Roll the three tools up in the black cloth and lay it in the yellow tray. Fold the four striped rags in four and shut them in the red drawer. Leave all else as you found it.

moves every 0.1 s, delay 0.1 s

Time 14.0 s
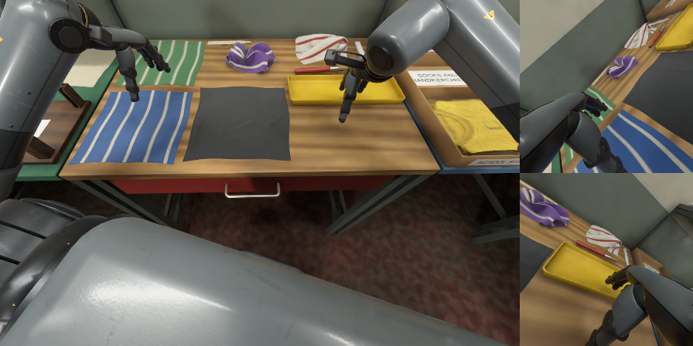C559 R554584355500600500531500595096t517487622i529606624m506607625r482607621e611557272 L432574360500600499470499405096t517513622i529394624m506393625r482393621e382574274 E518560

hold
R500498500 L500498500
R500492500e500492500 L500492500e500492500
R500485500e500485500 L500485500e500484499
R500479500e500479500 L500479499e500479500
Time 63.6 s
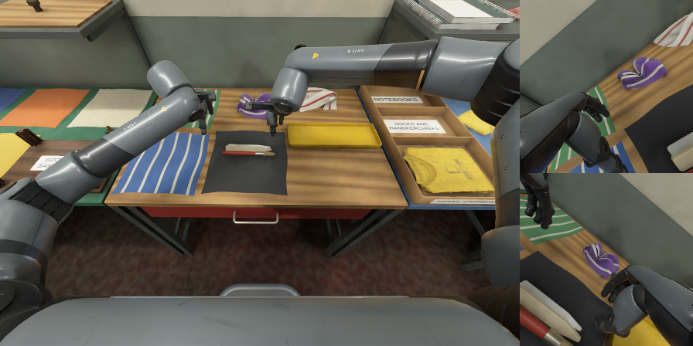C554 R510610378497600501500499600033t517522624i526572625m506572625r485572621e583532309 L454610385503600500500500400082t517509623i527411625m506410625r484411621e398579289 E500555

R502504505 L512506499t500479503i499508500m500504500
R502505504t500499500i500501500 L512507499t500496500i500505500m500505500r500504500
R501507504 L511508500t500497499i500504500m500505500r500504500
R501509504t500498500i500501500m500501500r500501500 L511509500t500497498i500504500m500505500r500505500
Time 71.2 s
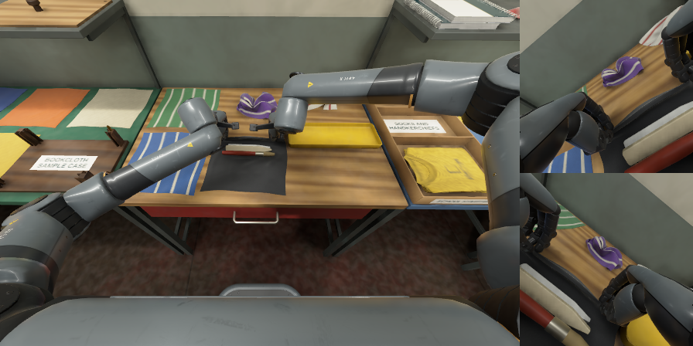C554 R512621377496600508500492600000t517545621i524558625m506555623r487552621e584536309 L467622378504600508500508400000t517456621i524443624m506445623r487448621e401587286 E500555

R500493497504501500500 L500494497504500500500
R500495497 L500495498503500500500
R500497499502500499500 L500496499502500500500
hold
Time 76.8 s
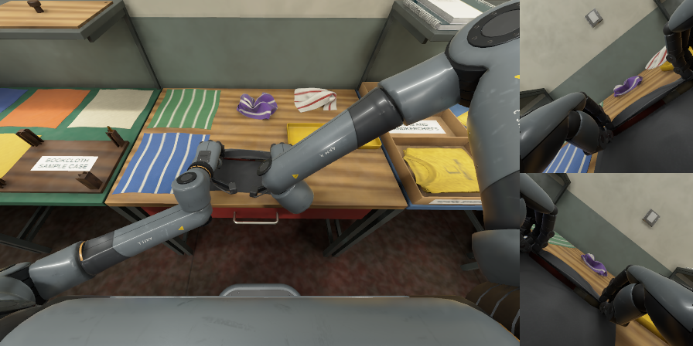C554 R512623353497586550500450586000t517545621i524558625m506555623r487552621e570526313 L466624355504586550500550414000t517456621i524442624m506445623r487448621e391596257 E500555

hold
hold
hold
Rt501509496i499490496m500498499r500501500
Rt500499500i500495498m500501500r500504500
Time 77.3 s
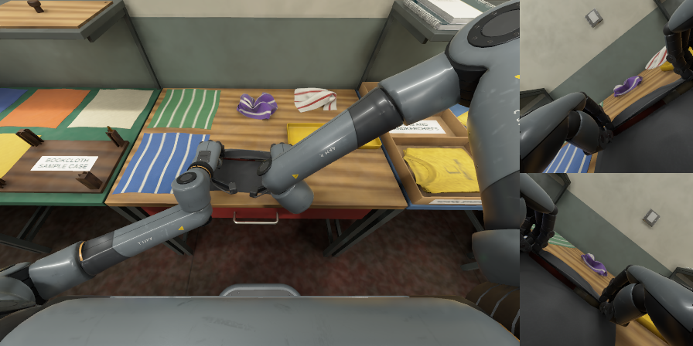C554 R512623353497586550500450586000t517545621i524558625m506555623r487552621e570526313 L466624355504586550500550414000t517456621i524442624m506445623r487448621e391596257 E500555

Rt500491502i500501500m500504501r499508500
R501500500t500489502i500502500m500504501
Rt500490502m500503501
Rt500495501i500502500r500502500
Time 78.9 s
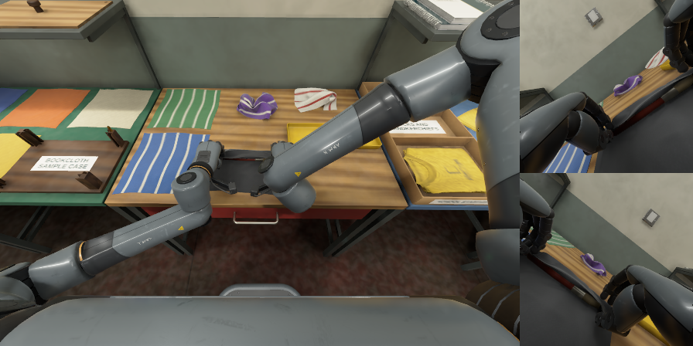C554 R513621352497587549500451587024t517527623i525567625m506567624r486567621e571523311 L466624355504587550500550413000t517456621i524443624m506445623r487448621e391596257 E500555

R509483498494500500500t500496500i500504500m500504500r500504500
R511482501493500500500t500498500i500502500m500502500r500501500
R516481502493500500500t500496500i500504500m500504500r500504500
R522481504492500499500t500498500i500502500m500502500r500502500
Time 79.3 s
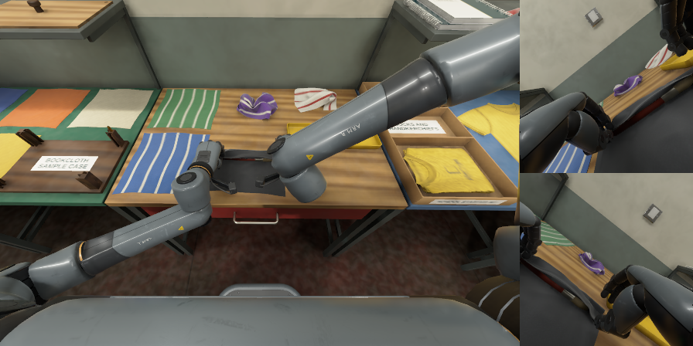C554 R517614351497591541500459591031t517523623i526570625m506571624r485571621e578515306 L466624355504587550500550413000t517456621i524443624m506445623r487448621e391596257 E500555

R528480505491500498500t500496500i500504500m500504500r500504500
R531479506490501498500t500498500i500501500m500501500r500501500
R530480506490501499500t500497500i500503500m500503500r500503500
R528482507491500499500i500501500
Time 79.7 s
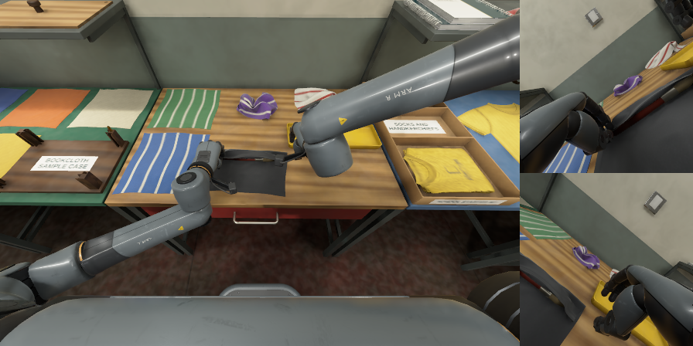C554 R528605352499596528500472596038t517520623i526574625m506574624r485574621e590505294 L466624355504587550500550413000t517456621i524443624m506445623r487448621e391596257 E500555

R523486506493500499500t500498500i500502500e523500476
R517490505495500499500m500501500r500501500e522508482
R510495503e513507491
R503498501
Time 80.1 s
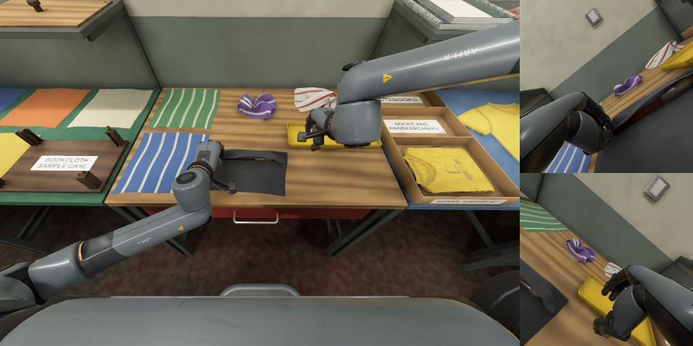C554 R539598354500598518500482598042t517518623i526576625m506576624r485576621e601504283 L466624355504587550500550413000t517456621i524443624m506445623r487448621e391596257 E500555

hold
hold
hold
hold
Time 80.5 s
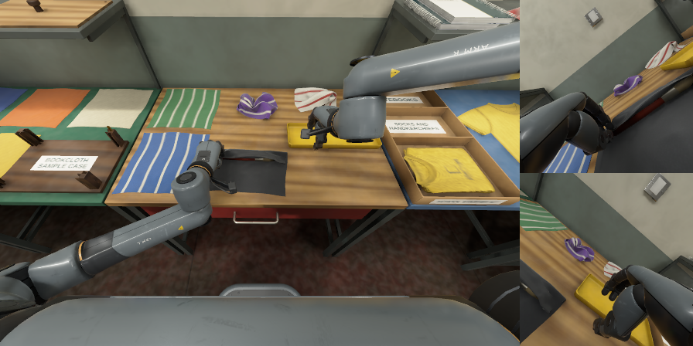C554 R539598354500598518500482598042t517518623i526576625m506576624r485577621e601504283 L466624355504587550500550413000t517456621i524443624m506445623r487448621e391596257 E500555

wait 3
Lt502490496
Lt501496499i499507498m500501500r500498500
Lt500505502i500501500m500497501r499494500
Lt500509502i500498500m500496501r499493500
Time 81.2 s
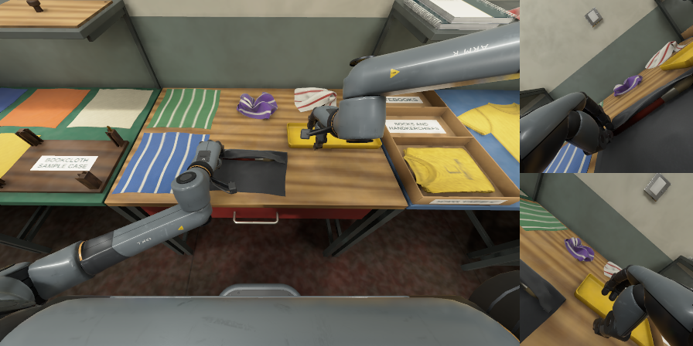C554 R539598354500598518500482598042t517518623i526576625m506576624r485577621e601504283 L466624355504587550500550413000t517457621i524443624m506445623r487446621e391596257 E500555

L500499500t500512502i500495500m500494501r499493500
L500499499
Li500496500m500496500r500496500
L500499499t500502500
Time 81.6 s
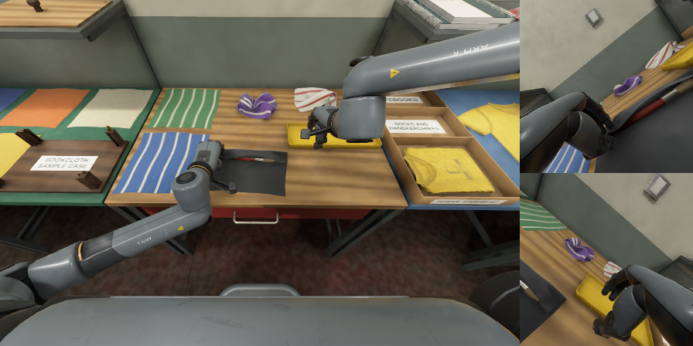C554 R539598354500598518500482598042t517518623i526576625m506576624r485577621e601504283 L466624355504587550500550413013t517468623i525438624m506439624r486438621e391596257 E500555

L500498500t500503500i500497500m500497500r500497500
L500498500
L499496499t500504500i500497500m500497500r500497500
L498494498499500500500
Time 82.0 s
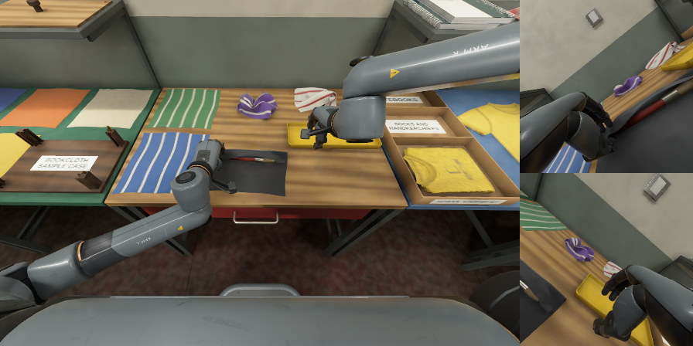C554 R539598354500598518500482598042t517518623i526576625m506576624r485577621e601504283 L466623354504587550500550413019t517471623i525435624m506435624r486435621e391596257 E500555

L497491498t500504500i500497500m500496500r500496500
L496487498498500500500
L493485498496500500500t500503500i500497500m500497500r500497500
L489485500495500500500
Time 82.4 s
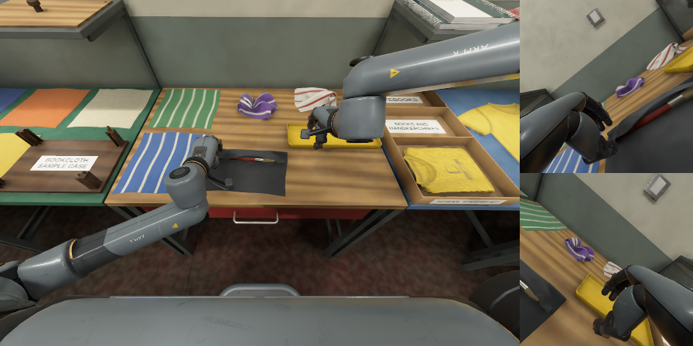C554 R539598354500598518500482598042t517518623i526576625m506576624r485577621e601504283 L464619353504588548500548412027t517475623i525432624m506431624r485431621e389594257 E500555

L483486502495500500500t500502500i500497500m500498500r500498500e486481502
L476489506495500500500e483476500
L472491509495500499500t500502500i500498500m500498500r500498500
L468492511495501499500
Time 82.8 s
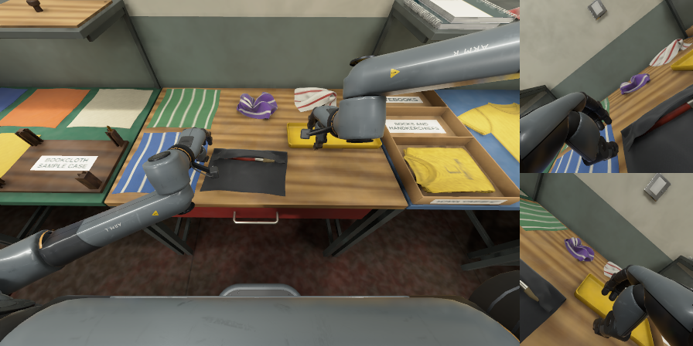C554 R539598354500598518500482598042t517518623i526576625m506576624r485577621e601504283 L456613355504591541500541409032t517477623i526429624m506429624r485429621e383586257 E500555

L467494512495501499500t500502500
L467496512495500499500
L471497511495500499500
L478498509497500499500
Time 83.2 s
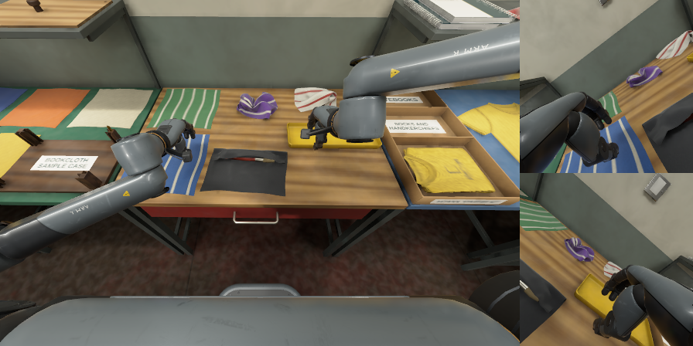C554 R539598354500598518500482598042t517518623i526576625m506576624r485577621e601504283 L440611360506594532500532405034t517479623i526428624m506428624r485428621e376573255 E500555

L487498506499500499500e496487500
L494500502499500500500e497492500
hold
hold
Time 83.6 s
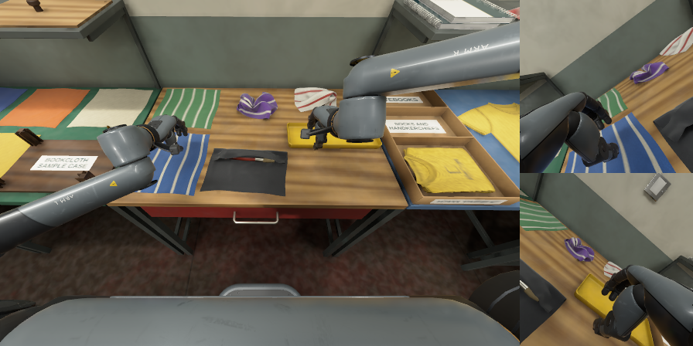C554 R539598354500598518500482598042t517518623i526576625m506576624r485577621e601504283 L437611362507595531500531405034t517479623i526428624m506428624r485428621e375569254 E500555

L500499500
hold
R497501498499501502500
R492504494496501506500
R486508490493502511500
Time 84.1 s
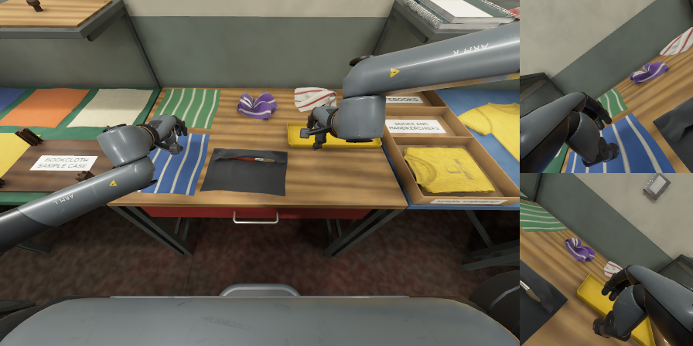C554 R538599354498599516501484599042t517518623i526576625m506576624r485577621e601504283 L437611362507595531500531405034t517479623i526428624m506428624r485428621e375569254 E500555

R479510486491504515500
R472510482488505519500
R466508479486507524500
R461504477483510529500
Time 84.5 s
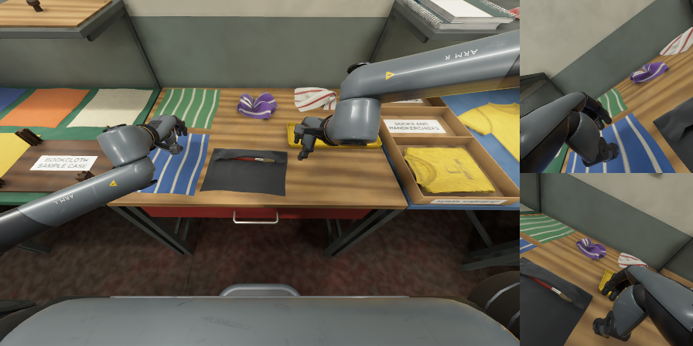C554 R527603346474596502509501600042t517518623i526576625m506576624r485577621e602507284 L437611362507595531500531405034t517479623i526428624m506428624r485428621e375569254 E500555

R456499476480512533500
R454491479478515536500e509522505
R454482484475518540500
R457473491473521543500
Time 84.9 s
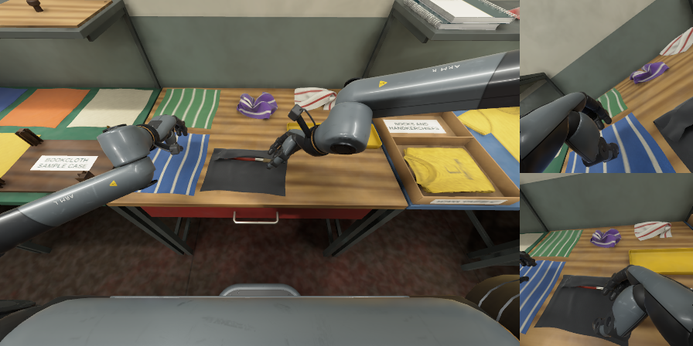C554 R506600336429569486520538590042t517518623i526576625m506576624r485577621e604515287 L437611362507595531500531405034t517479623i526428624m506428624r485428621e375569254 E500555

R463464502472525545500
R473459515470529546500
R485457528468532547500
R499457539466535549500
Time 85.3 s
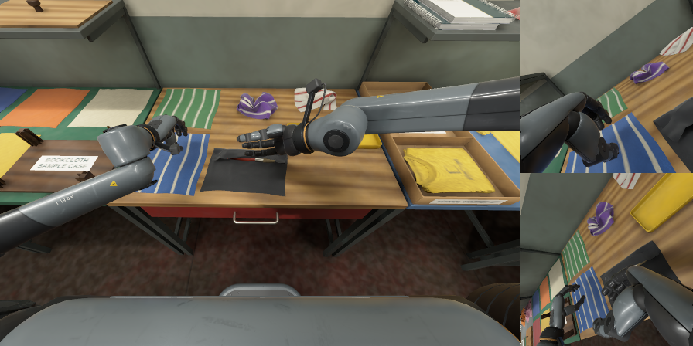C554 R490582340400506506508582557042t517518623i526576625m506576624r485577621e608524288 L437611362507595531500531405034t517479623i526428624m506428624r485428621e375569254 E500555

R510459547464537552500
R516461550461537555500
R520467550458536558500
R525476547456535561500
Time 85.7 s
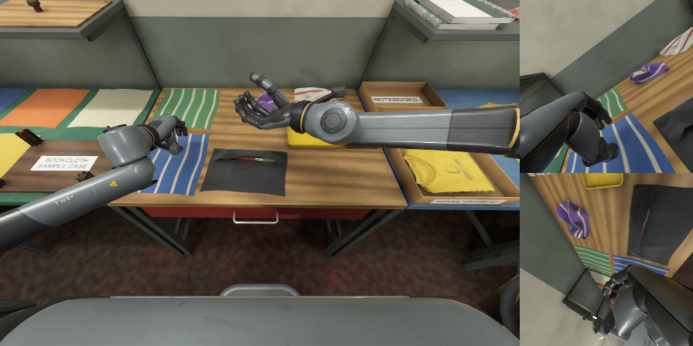C554 R496563363438457566455588515042t517518623i526576625m506576624r485577621e610538288 L437611362507595531500531405034t517479623i526428624m506428624r485428621e375569254 E500555

R529489541456533562500
R532503533457532561500
R533515526458532560500
R531525517460532557500
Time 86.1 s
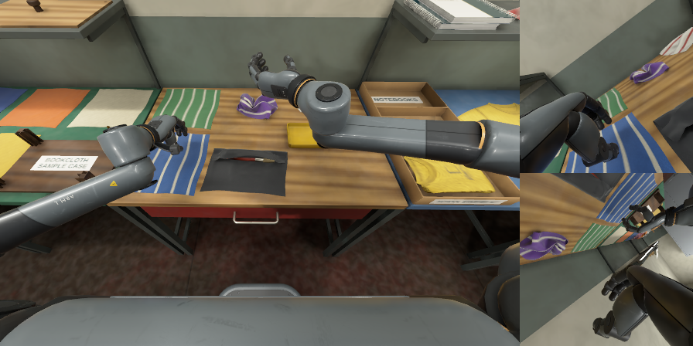C554 R512562381511493599404523513042t517518623i526576625m506577624r485577621e608550291 L437611362507595531500531405034t517479623i526428624m506428624r485428621e375569254 E500555

R527533509462532553500
R523537501464532549500
R518537495466531544500
R514535490469529539500
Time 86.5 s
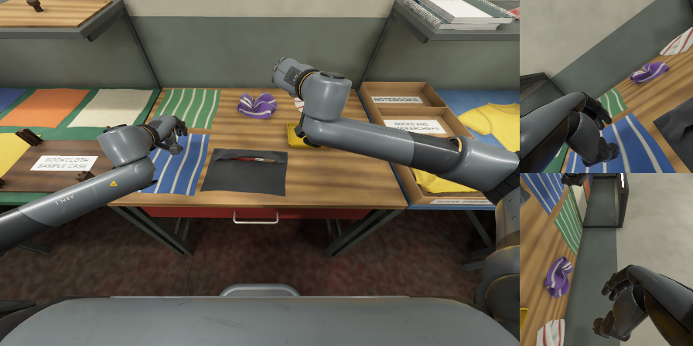C554 R524579383531564570425471560042t517518623i526576625m506577624r485577621e605563291 L437611362507595531500531405034t517479623i526428624m506428624r485428621e375569254 E500555

R510532486472528534500
R507528484474526529500
R504524484477522524500
R502520484480519519500
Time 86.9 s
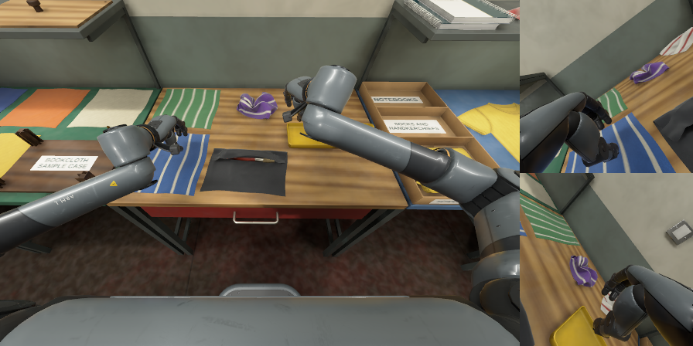C554 R527593375510596526472477593042t517518623i526576625m506577624r485577621e603573290 L437611362507595531500531405034t517479623i526428624m506428624r485428621e375569254 E500555

R502515486483516515500
R501511488487513511500
R501508491491509507500
R500505495494505504500
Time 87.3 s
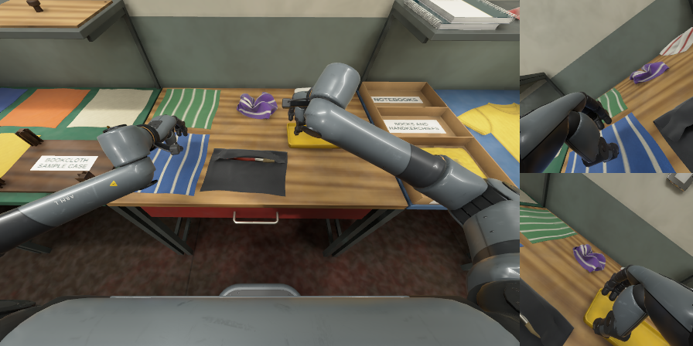C554 R527600368492600503497496600042t517518623i526576625m506577624r485577621e601579288 L437611362507595531500531405034t517479623i526428624m506428624r485428621e375569254 E500555

R500501498
hold
hold
R499501500t500501500i500499500m500499500r500499500 L503500500t500499500
R498502499t500503500i500497500m500497500r500497500 L506500500498501501500t500498500i500502500m500502500r500502500
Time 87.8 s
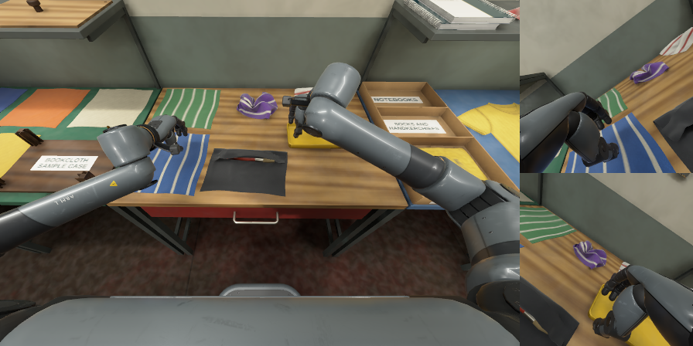C554 R527601367490599500500500600042t517518623i526576625m506577624r485577621e601580288 L437611362507595531500531405034t517479623i526428624m506428624r485428621e375569254 E500555

R497503498500499499500i500498500m500499500 L509500501497502501500t500496500m500501500
R496504497500497498500t501508499i500496499m500498499r500495500 L512500502496502502500t500499500i500501500m500501500r500502500
R495505496500497498500t500503500i500496500m500496500 L514501502495502502500t500498500i500501500r500502500
R494507496500497498500t500503500i500498500m500499500r500495500 L515501501495503502500t501493499i500504500m500502500r500503500
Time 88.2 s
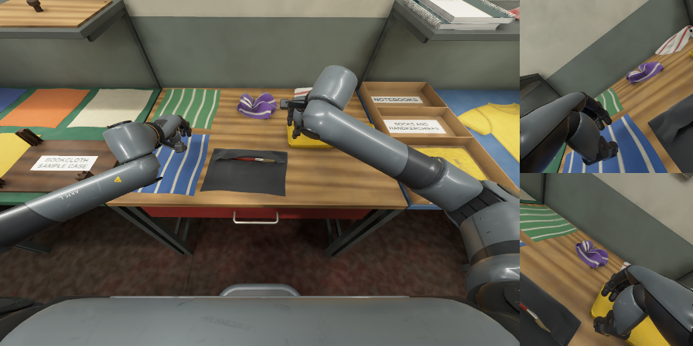C554 R526602366491600500498500600036t517521623i526573624m506574624r485573621e600580288 L440611362506596527497527404030t517476623i526430624m506429624r485430621e376570258 E500555

R494508496500497498500t499499501m500500501r500498500 L515502501495503502500t500497500m500504500
R494508496500497498500t500502500i500496500m500496500r500496500 L515503502495502502500t500497500i500502500m500501500r500504500
R494509496500497498500t500503500 L515503502495502502500t499501501i500501500m500501500r500502500
R494510496500497498500t500504500i500496500m500495500r500495500 L515504501495503502500t500498500i500504500m500504500r500504500
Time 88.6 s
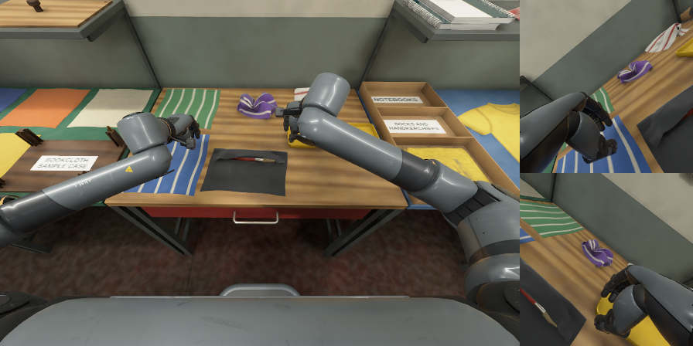C554 R523605365494600500493500600031t517524623i526570624m506572625r485569621e599581288 L447612363504598519493519402023t517472623i525433624m506432624r486433621e379572265 E500555

R494511496500497498500t500504500i500496500m500495500 L515505501495503502500t500497500
R494513496500497498500t500503500i500496500m500495500r500495500 L516506501494503501500t500496500i500504500m500504500r500504500
R494514497501497499500t500503500i500496500m500495500 L516506502494503501500t500497500i500503500m500504500
R494516497501497499500t500504500i500496500m500495500r500496500 L516508501495503501500i500501500m500501500r500503500
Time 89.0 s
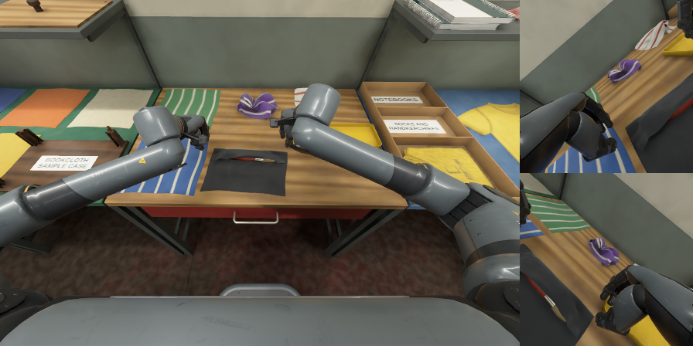C554 R520610363498600499489500599020t517528623i525565625m506565624r486563621e598582288 L454614363502599511488511401017t517470623i525437624m506436624r486437621e383574272 E500555

R495516497500498499500t500504500i500496500m500496500 L514509501496503501500t501492498i500505499m500502500
R495515497500498499500t500504500i500496500m500496500r500498500 L511510501496502501500t500496500i500503500m500504500r500503500
R496514498500498499500t500504500 L509510500496502500500t500498500i500501500m500501500r500502500
R497513499t500504499i500498499r500499500 L508509500497501500500t500495498i500503499m500502499
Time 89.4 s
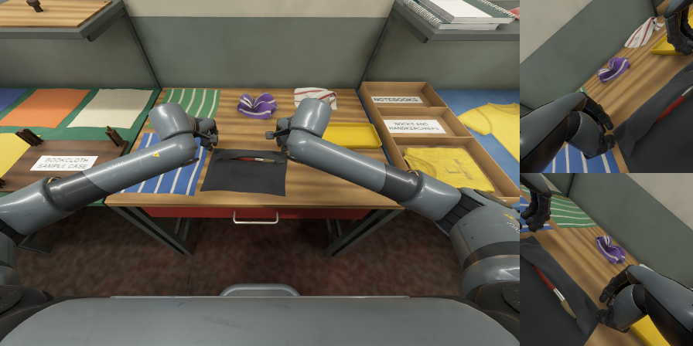C554 R518617362499600500485500599010t517533623i525560625m506559625r486559621e597585287 L460619363500600503484503401007t517464623i525441624m506439624r486440621e387576278 E500555

R498510499500499500500t500501500i500499500 L506507500t500502500i500499500m500500501
R499507499t500503499i500498499m500499499 L503505500499501500500t500496499i500503500m500502500
R499503499t501509498i500495499m500497499 L501503500t501490497i500506498m500504498
Rt500501500i500501500m500499500 Lt502484495i499509497m500505498
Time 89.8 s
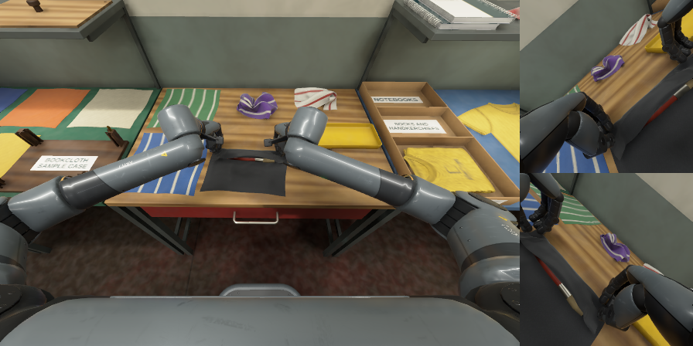C554 R517622361500600500483500599005t517536623i524557624m506558624r486558621e596587286 L462622363500600500483500402005t517463622i524442624m506441625r486442621e389578279 E500555

Rt500504499i500498500m500499500 Lt499506502i500497501m500499501
R500500500t499495502i500502501m500502501 Lt500506502i500498501m500498501
Ri500502501 Lt500508502i500497501m500498501
R500501500 L500501500
